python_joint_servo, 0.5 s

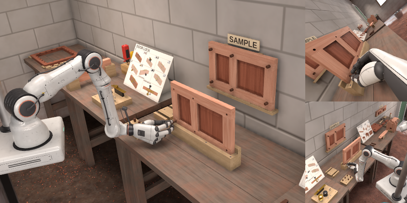R joints -28 70 105 74 -97 112, 717 159 87, 93 35 -14, 35 -94 0, 1, tips 22 55 176, 33 75 177, 9 81 178, -14 61 80, -31 59 72. Torso joints 560. Base. Camera 366 -1382 1044, 16 87 -46, 97 -23 -10
arm.servo_j([-0.481, 1.227, 1.841, 1.289, -1.690, 1.953])
arm.gripper.move(0.001)
arm.move_thumb(0.022, 0.055, 0.176)
arm.move_index(0.033, 0.075, 0.177)
arm.move_middle(0.009, 0.081, 0.178)
arm.move_ring(-0.014, 0.061, 0.080)
arm.move_little(-0.031, 0.059, 0.072)
torso.move(0.560)
base.move(0.000, 0.000, 0.000)

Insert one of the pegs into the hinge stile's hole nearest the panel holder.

arm.servo_j([-0.479, 1.234, 1.807, 1.280, -1.663, 1.921])
arm.gripper.move(0.000)
arm.move_thumb(0.021, 0.074, 0.170)
arm.move_index(0.032, 0.069, 0.175)
arm.move_middle(0.008, 0.068, 0.172)
arm.move_ring(-0.015, 0.061, 0.079)
arm.move_little(-0.030, 0.059, 0.072)
